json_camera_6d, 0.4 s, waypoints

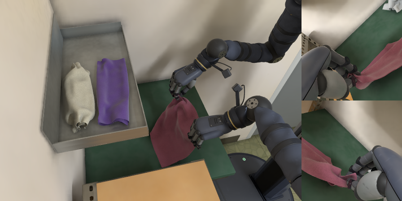R 114 -17 890, -16 69 71, -90 19 -39, 0, tips 14 47 121, 19 58 125, 3 55 124, -13 52 122, -28 55 109. L 158 126 769, -17 64 75, 98 9 14, 0, tips 16 -51 120, 24 -57 126, 4 -52 124, -12 -49 122, -27 -51 109. Camera 818, -1 -64 -76
{"right": {"position": [0.114, -0.017, 0.890], "rotation": [0.403, 0.699, -0.591, -0.901, 0.192, -0.388], "gripper": 0.000, "thumb": [0.014, 0.047, 0.121], "index": [0.019, 0.058, 0.125], "middle": [0.003, 0.055, 0.124], "ring": [-0.013, 0.052, 0.122], "little": [-0.028, 0.055, 0.109]}, "left": {"position": [0.158, 0.126, 0.769], "rotation": [-0.021, -0.765, 0.644, 0.985, 0.095, 0.145], "gripper": 0.000, "thumb": [0.016, -0.051, 0.120], "index": [0.024, -0.057, 0.126], "middle": [0.004, -0.052, 0.124], "ring": [-0.012, -0.049, 0.122], "little": [-0.027, -0.051, 0.109]}}

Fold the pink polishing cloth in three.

{"right": {"position": [0.098, -0.041, 0.855], "rotation": [0.393, 0.703, -0.593, -0.891, 0.131, -0.435], "gripper": 0.000, "thumb": [0.020, 0.069, 0.108], "index": [0.020, 0.040, 0.118], "middle": [0.004, 0.048, 0.121], "ring": [-0.013, 0.052, 0.122], "little": [-0.028, 0.055, 0.109]}, "left": {"position": [0.141, 0.103, 0.736], "rotation": [-0.021, -0.767, 0.642, 0.970, 0.139, 0.198], "gripper": 0.000, "thumb": [0.019, -0.071, 0.107], "index": [0.020, -0.036, 0.117], "middle": [0.005, -0.045, 0.120], "ring": [-0.012, -0.049, 0.122], "little": [-0.027, -0.051, 0.109]}}
